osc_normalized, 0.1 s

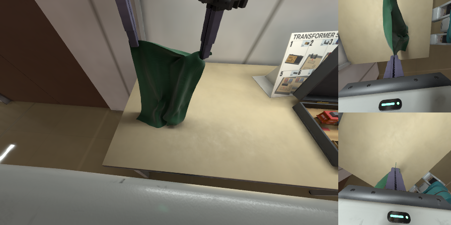R 517 -69 1085, 0 -1 -100, -87 -50 1, 3. L 510 152 1113, 0 -5 -100, -100 -5 1, 2. Base. Head 6 54. Camera 142 7 1268, 58 6 -81, 10 -100 0

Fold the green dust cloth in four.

[0.009, -0.051, 0.066, 0.002, -0.002, 0.013, 0.98, 0.011, -0.038, 0.044, 0.007, -0.008, -0.010, 1.00, 0.000, 0.000, 0.000, 0.000, 0.000]
